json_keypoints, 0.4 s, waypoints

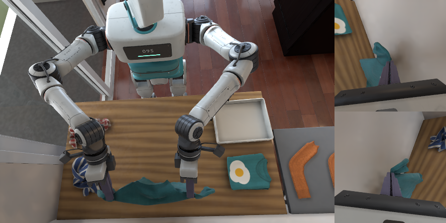R 714 -140 1228, 71 0 -70, -70 -14 -70, 3. L 715 139 1228, 71 0 -70, 70 -14 70, 3. Base. Camera 636 110 1899, -30 -5 -95, 4 100 -7
{"right": {"points": [628.8, -139.7, 1312.6, 721.9, -138.5, 1236.1, 706.1, -141.6, 1220.1]}, "left": {"points": [629.7, 139.4, 1312.3, 723.0, 137.3, 1235.9, 706.8, 140.6, 1219.6]}, "base": [0.0, 0.0, 0.000]}

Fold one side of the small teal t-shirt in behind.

{"right": {"points": [646.5, -139.6, 1302.2, 743.4, -138.4, 1230.5, 728.4, -141.6, 1213.8]}, "left": {"points": [647.4, 139.0, 1301.6, 743.3, 137.0, 1228.8, 730.0, 139.9, 1214.1]}, "base": [0.0, -0.1, 0.000]}
